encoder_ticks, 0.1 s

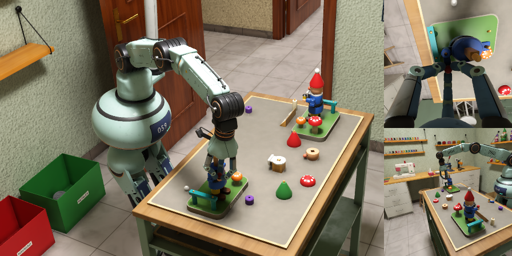R joints 31 60 39 -3 84 -82, 551 -355 148, -16 -1 -99, 60 79 -11, 12, tips 0 -14 146, 13 7 146, -12 7 146. Torso joints 306. Base. Camera 1226 -1499 1126, -47 71 -52, 86 51 -9
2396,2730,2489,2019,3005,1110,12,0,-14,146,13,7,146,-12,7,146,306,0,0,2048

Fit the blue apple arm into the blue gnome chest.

2396,2729,2490,2019,3004,1110,17,0,-17,146,15,8,146,-14,8,146,306,0,0,2048
